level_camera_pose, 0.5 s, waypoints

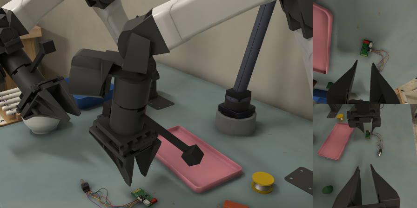R -175 303 611, 62 68 -40, -53 -2 -85, 27. L -35 366 489, -16 96 21, -70 3 -71, 34. Camera 413, 0 42 91, 100 0 0
R456576403562568460447498415027 L491592372484596521430503429034

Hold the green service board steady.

R456576403563567462449499414027 L491593372484597520425501433034
